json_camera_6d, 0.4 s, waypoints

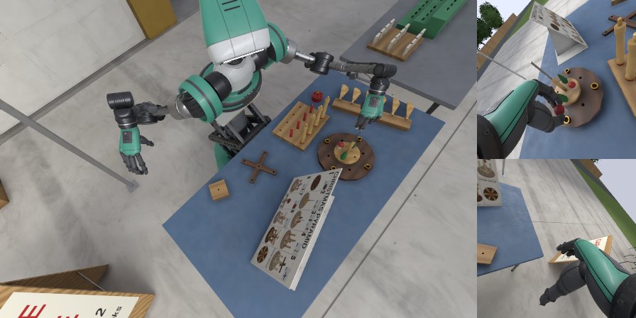R -340 -5 815, 13 46 88, -5 89 -46, 96, tips 15 -12 123, 21 106 124, 4 106 125, -13 107 122, -28 104 102. L 533 -159 958, 13 47 88, 33 -85 41, 19, tips 15 -29 124, 24 -63 125, 7 -63 125, -11 -43 56, -22 -41 51. Base. Camera 1744, -13 -46 -88
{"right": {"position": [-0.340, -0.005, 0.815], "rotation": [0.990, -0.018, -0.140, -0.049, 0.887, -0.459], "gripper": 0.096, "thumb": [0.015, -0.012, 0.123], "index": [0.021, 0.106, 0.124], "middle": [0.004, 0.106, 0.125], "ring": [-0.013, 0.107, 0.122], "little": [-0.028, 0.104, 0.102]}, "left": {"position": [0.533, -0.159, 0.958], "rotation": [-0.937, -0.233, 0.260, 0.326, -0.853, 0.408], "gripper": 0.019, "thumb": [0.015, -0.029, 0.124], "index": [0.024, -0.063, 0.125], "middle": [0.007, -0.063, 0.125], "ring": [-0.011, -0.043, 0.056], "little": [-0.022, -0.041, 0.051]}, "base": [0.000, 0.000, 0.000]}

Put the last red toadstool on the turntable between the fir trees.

{"right": {"position": [-0.340, -0.005, 0.815], "rotation": [0.990, -0.018, -0.140, -0.049, 0.888, -0.458], "gripper": 0.096, "thumb": [0.015, -0.012, 0.123], "index": [0.021, 0.106, 0.124], "middle": [0.004, 0.106, 0.125], "ring": [-0.013, 0.107, 0.122], "little": [-0.028, 0.104, 0.102]}, "left": {"position": [0.536, -0.079, 0.928], "rotation": [-0.890, -0.331, 0.314, 0.436, -0.819, 0.373], "gripper": 0.004, "thumb": [0.016, -0.040, 0.122], "index": [0.023, -0.057, 0.124], "middle": [0.006, -0.058, 0.123], "ring": [-0.011, -0.043, 0.055], "little": [-0.021, -0.041, 0.051]}, "base": [0.000, 0.000, 0.000]}
